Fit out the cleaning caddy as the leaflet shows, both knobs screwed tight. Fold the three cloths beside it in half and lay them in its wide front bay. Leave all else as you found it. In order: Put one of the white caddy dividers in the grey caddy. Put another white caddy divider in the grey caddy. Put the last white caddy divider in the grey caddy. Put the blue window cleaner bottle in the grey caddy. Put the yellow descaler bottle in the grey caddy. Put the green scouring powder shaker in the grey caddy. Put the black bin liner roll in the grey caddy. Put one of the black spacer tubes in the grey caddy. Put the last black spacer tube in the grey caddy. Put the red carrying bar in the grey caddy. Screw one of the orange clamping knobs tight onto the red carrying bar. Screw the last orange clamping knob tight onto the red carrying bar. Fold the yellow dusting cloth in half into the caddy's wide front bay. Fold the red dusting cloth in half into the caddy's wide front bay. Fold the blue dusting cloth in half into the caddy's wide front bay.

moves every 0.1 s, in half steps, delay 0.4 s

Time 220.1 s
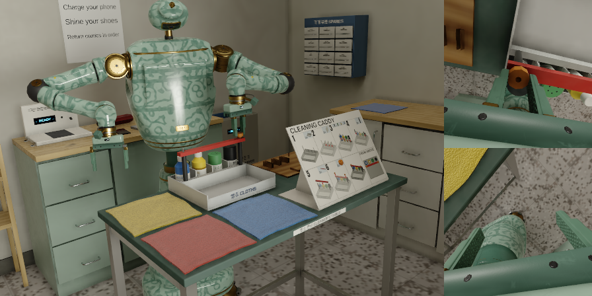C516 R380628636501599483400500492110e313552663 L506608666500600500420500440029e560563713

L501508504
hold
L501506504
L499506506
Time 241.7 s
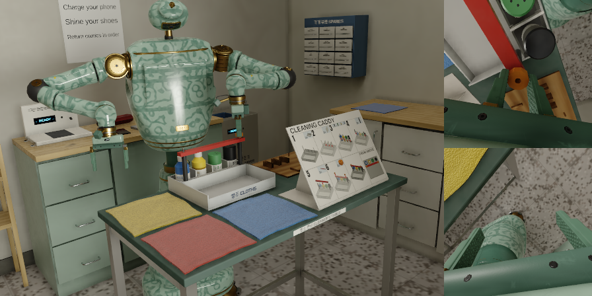C516 R380628636501599483400500492110e313552663 L506608666501600501506499600029e561557711

L500498502502582500500
L500498502504582499500
L500498502504582497500
L500498502504582497500
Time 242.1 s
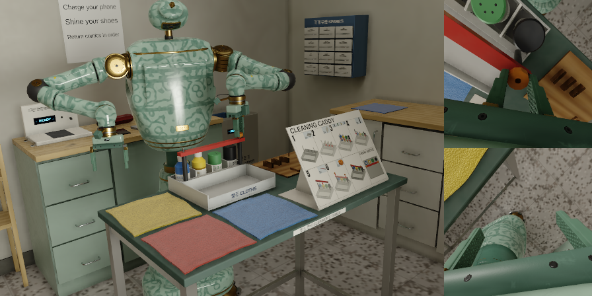C516 R380628636501599483400500492110e313552663 L506608666501600500555499584029e561559712

L500498502502582498500
L500498502502582498500
L500498502502582498500
L500498502502582498500
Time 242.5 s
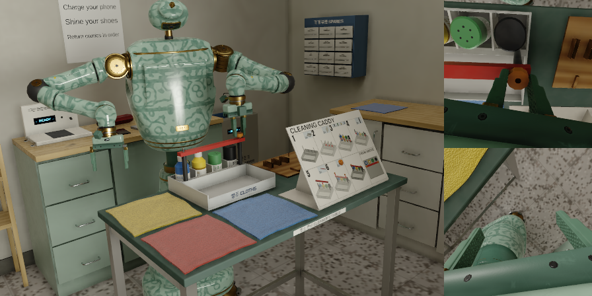C516 R380628636501599483400500492110e313552663 L506608666501600500592499538029e560562713

L500498500502582498500
L500498500502582498500
L500498502502580498500
L500498502502580498500
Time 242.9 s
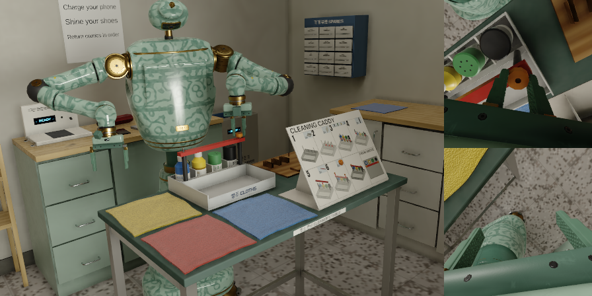C516 R380628636501599483400500492110e313552663 L506608666501600499598499479029e559565713

L500498502502582498500
L500498502502582498500
L500498502502580498500
L500498502502582498500
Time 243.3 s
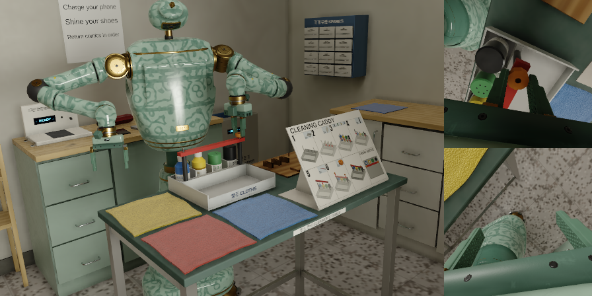C516 R380628636501599483400500492110e313552663 L506608666501600499570499428029e558569714

L500498500502564500500
L500498500502530500500
hold
hold
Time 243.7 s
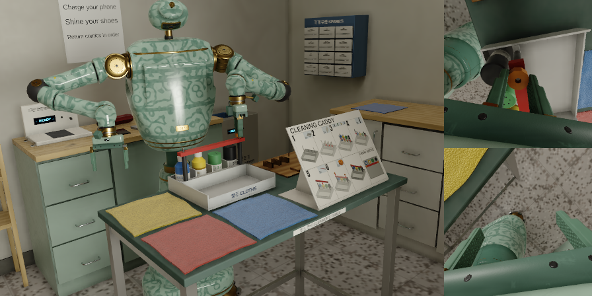C516 R380628636501599483400500492110e313552663 L506608666500600499516499401029e557572715

L500500500500500500516
hold
hold
hold
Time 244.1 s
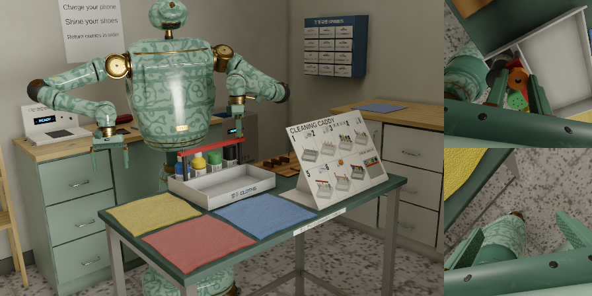C516 R380628636501599483400500492110e313552663 L506608666500600499495499400029e556574715

hold
L500498502500474500500
L500498500498426500500
L500500500498390500500
L500500502498378500500
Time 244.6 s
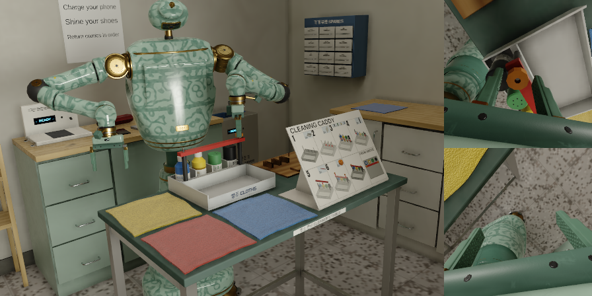C516 R380628636501599483400500492110e313552663 L506608666500600499495499400045e556574715

L500498502498380500500
L502498500498376500500
L500498500498376500500
L500498502496378501500
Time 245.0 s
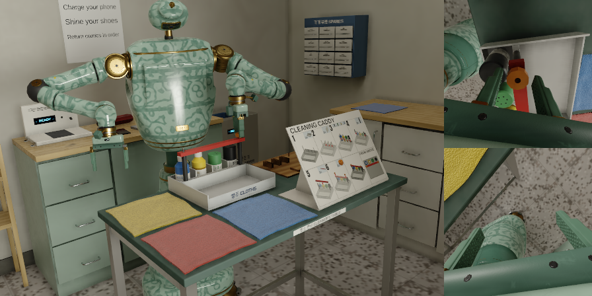C516 R380628636501599483400500492110e313552663 L506608666501600499541498409045e557570714

L500498502496380501500
L500500502498378500500
L498500500498378500500
L498498500498376500500
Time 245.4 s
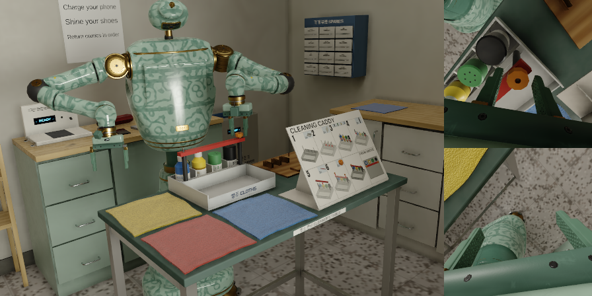C516 R380628636501599483400500492110e313552663 L506608666502600500597498475045e560562712

L500498500498376502500
L500498502498376502500
L500500502498406500500
L500500500500452500500
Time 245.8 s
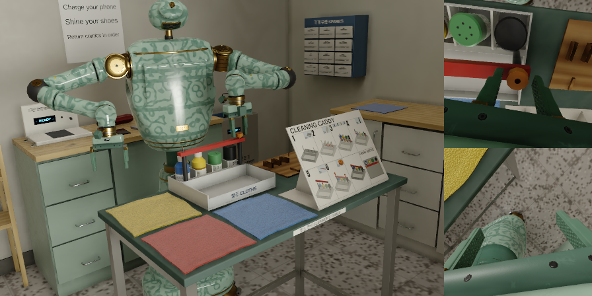C516 R380628636501599483400500492110e313552663 L506608666503600500581498559045e562557711

hold
L500498500500500500500
hold
hold
